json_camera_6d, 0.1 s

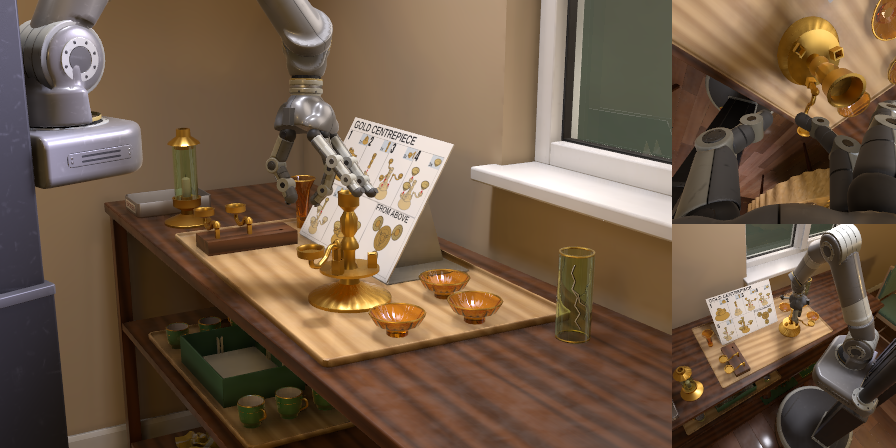R -58 -56 1706, -2 100 9, 87 7 -48, 30, tips 0 -27 176, 30 121 161, 0 26 178, -30 125 157. Base. Camera 1374, -1 -97 -26
{"arm": {"position": [-0.058, -0.056, 1.706], "rotation": [0.486, -0.071, 0.871, 0.874, 0.065, -0.482], "gripper": 0.030, "thumb": [0.000, -0.027, 0.176], "index": [0.030, 0.121, 0.161], "middle": [0.000, 0.026, 0.178], "ring": [-0.030, 0.125, 0.157]}, "base": [0.000, 0.000, 0.000]}

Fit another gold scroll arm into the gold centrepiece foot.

{"arm": {"position": [-0.081, -0.082, 1.743], "rotation": [0.366, -0.099, 0.925, 0.931, 0.046, -0.363], "gripper": 0.030, "thumb": [0.000, -0.027, 0.175], "index": [0.030, 0.124, 0.157], "middle": [0.000, 0.025, 0.178], "ring": [-0.030, 0.125, 0.157]}, "base": [0.000, 0.000, 0.000]}
